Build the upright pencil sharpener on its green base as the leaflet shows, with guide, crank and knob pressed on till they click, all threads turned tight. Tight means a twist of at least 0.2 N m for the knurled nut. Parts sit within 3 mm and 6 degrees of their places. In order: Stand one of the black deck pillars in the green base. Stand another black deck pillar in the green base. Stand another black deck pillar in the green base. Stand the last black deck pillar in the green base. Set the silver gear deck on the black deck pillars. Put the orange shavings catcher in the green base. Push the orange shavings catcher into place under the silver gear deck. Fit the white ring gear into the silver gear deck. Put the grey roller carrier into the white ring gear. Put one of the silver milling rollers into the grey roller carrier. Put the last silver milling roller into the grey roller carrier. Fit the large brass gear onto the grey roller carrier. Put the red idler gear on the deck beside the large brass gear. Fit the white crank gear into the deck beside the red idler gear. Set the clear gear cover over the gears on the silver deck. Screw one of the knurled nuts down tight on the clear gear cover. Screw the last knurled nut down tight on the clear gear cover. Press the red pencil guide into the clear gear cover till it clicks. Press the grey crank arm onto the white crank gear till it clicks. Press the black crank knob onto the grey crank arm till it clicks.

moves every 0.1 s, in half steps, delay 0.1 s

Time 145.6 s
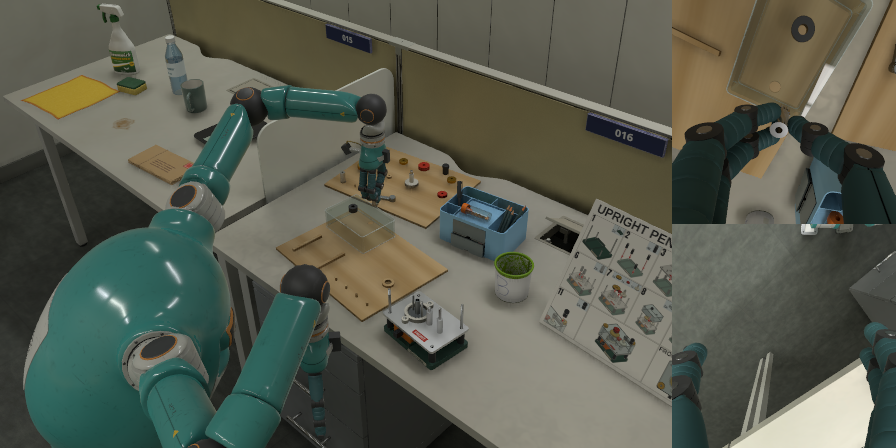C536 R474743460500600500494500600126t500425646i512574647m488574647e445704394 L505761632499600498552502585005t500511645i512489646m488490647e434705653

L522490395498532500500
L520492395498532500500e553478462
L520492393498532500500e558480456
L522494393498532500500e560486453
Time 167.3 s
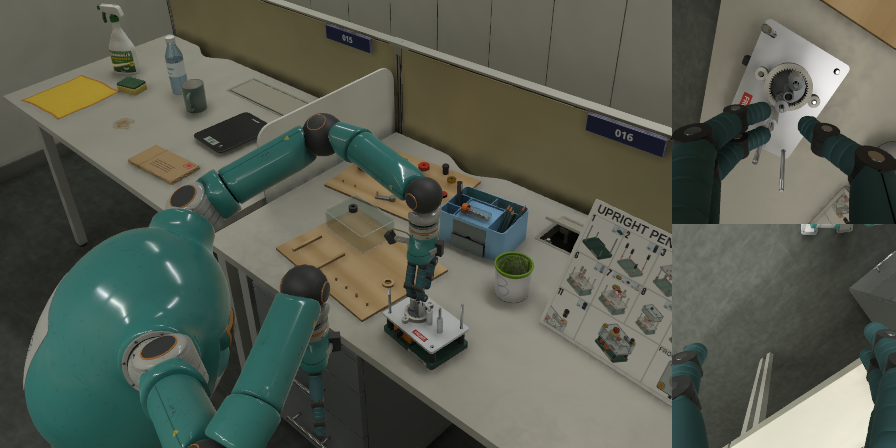C536 R474743460500600500494500600126t500425646i512574647m488574647e445704394 L526763547498600498548503588022t500520646i512481647m488481646e478700604

L488490545501500482500
L484486571502500470500
L479484585505500460500
L477482588505500458500
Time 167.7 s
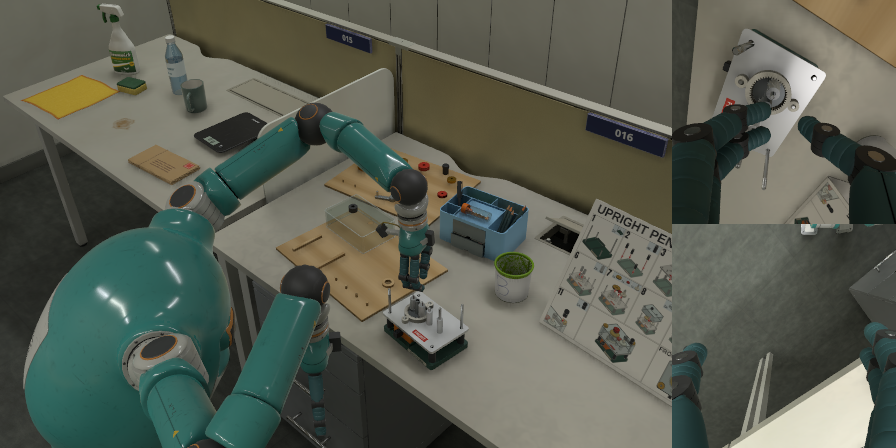C536 R474743460500600500494500600126t500425646i512574647m488574647e445704394 L524762556511599499547496588022t500520646i512481647m488481646e472697615

L477484582503500460500e425490586
L483490565502500470500e437494565
L487492543501500482500e457502543
L494496522501500492500
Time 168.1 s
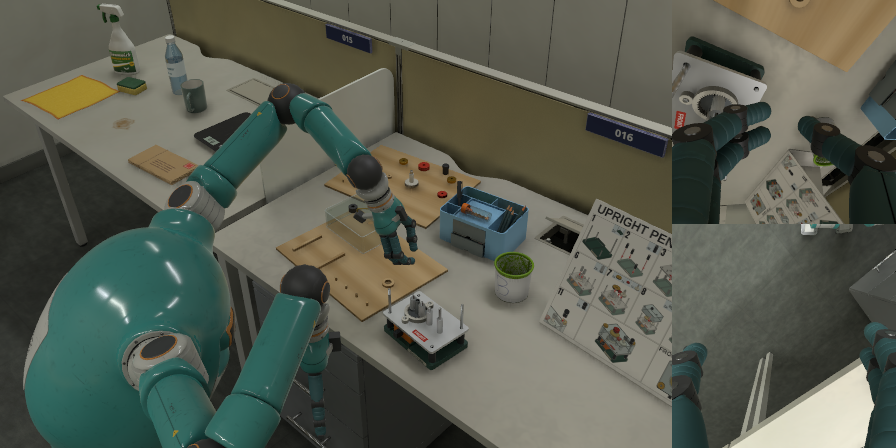C536 R474743461500600500494500600126t500425646i512574647m488574647e445704394 L521758573539592502544480588022t500521646i512481647m488481646e457694633

hold
hold
L500500500
hold
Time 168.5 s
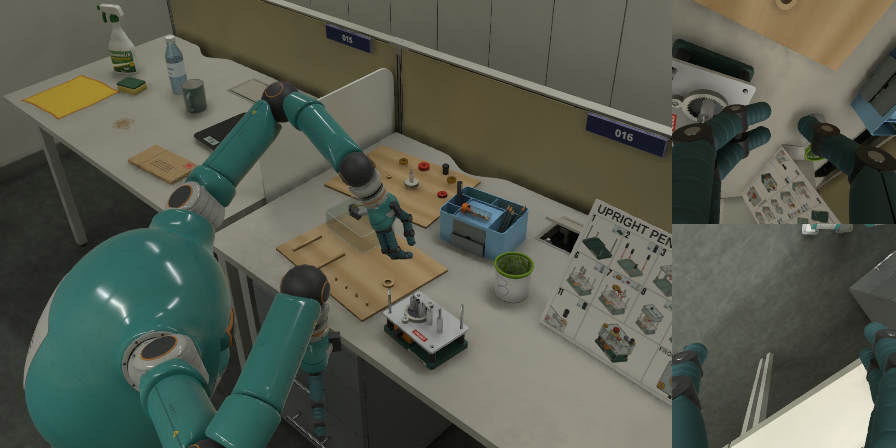C536 R474743460500600500494500600126t500425646i512574647m488574647e445704394 L520758576542591502543478588022t500520646i512481647m488481646e454695636

B501504495
B503510487
B505516477
B507522469
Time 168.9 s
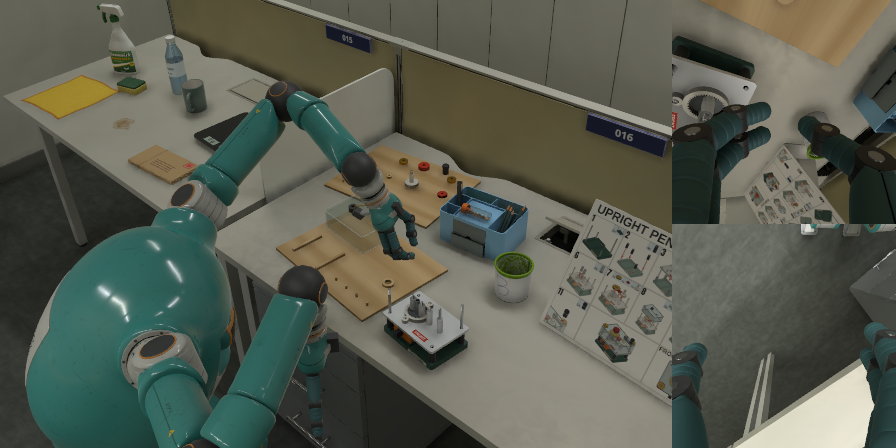C536 R473743461500600500497500600126t500425646i512574647m488574647e443704395 L522758575542591501545478586022t500520646i512481647m488481646e457695637

B509527462
B510531457
B511533454
B511534453
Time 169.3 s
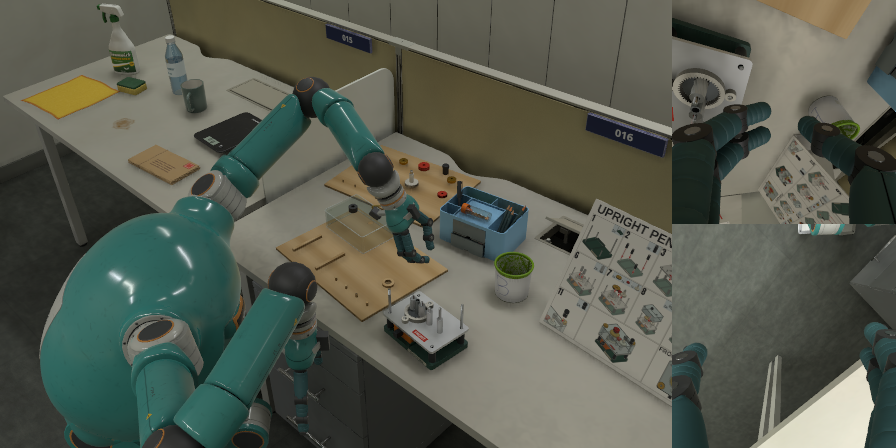C536 R469743463500600500509500600126t500425646i512574647m488574647e432704401 L531758571542591496555478581022t500520646i512481647m488481646e472695639

B511533454
B510531456
B509527461
B507523468
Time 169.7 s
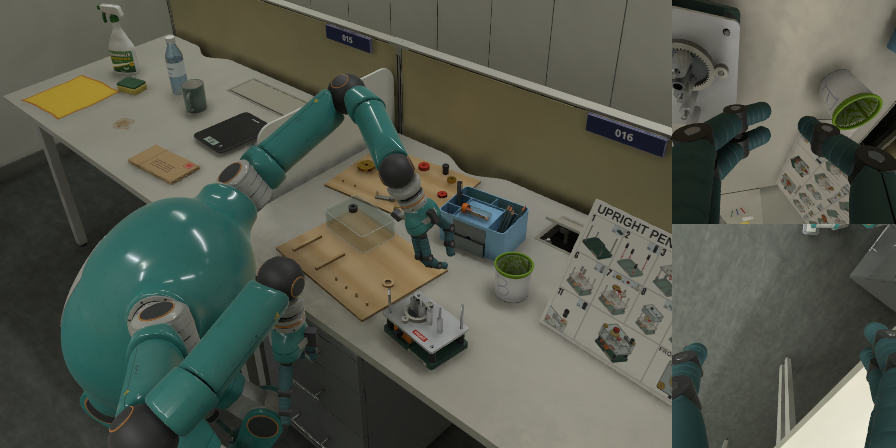C536 R465743467500600500522500598126t500425646i512574647m488574647e419704410 L540758565541591490566478572022t500520646i512481647m488481646e492695641

B505517476
B503511484
hold
hold
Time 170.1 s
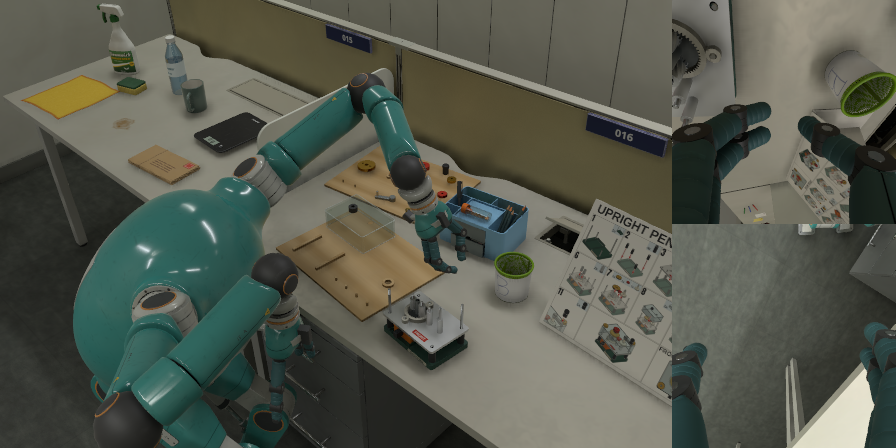C536 R463743468500600500528500596126t500425646i512574647m488574647e412704416 L545758561540591488570478568022t500520646i512481647m488481646e503695640

hold
L501498504 B500501499
L503494520501494502500
L507484548504488507500
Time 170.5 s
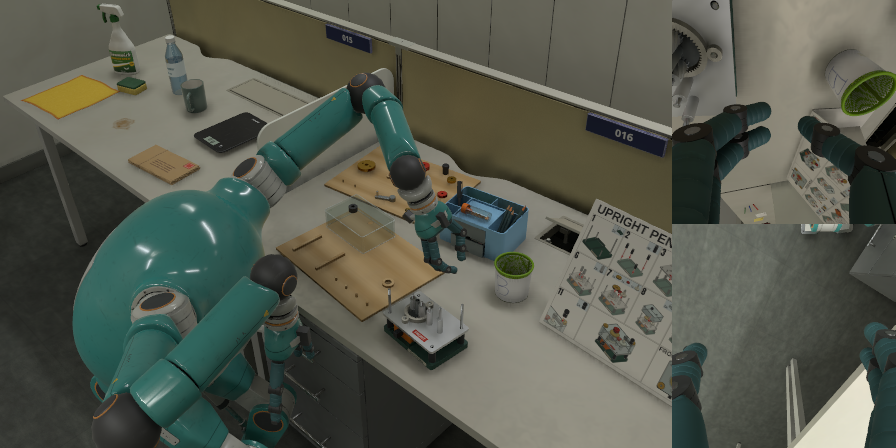C536 R462743468500600500528500596126t500425646i512574647m488574647e412704416 L545758562540591488570478568022t500520646i512481647m488481646e503695640

L510474580505480511500e479516545
L503466609505474517500e469526562
L493464633506472523500e458526572
L477460643506474528500e447524573
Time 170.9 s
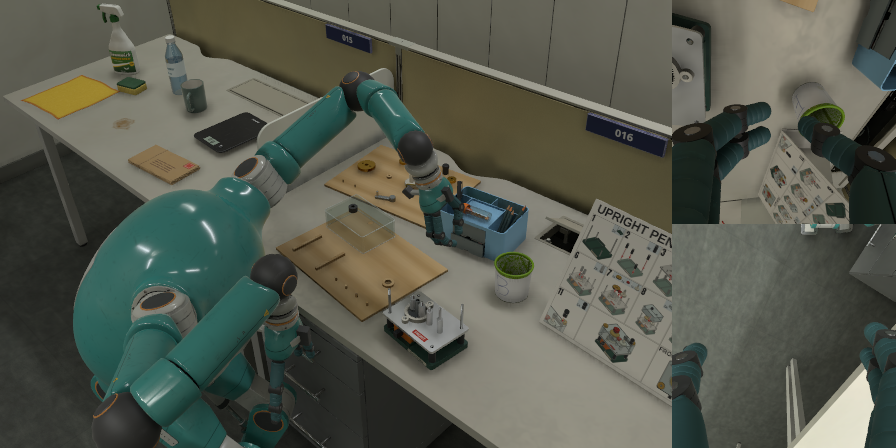C536 R462743468500600500528500596126t500425646i512574647m488574647e412704416 L545752581532595497560483578022t500520646i512481647m488481646e499698650

L461458646504476530500e441524570
L448460637500478531500e439526565
L444462621499482527500
L448470597498488523500
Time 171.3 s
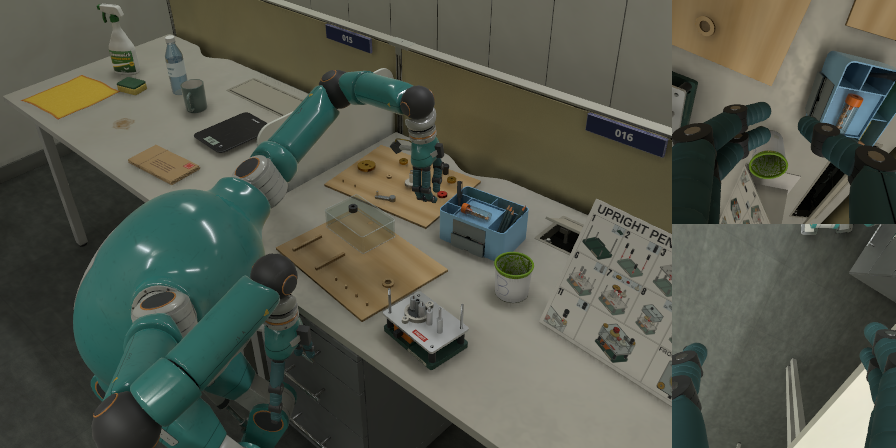C536 R462743468500600500528500596126t500425646i512574647m488574647e412704416 L537744608513599501550492586022t500521646i512481647m488481646e486704665

L458478567498494517500
L475486536499496511500
L489494513
hold
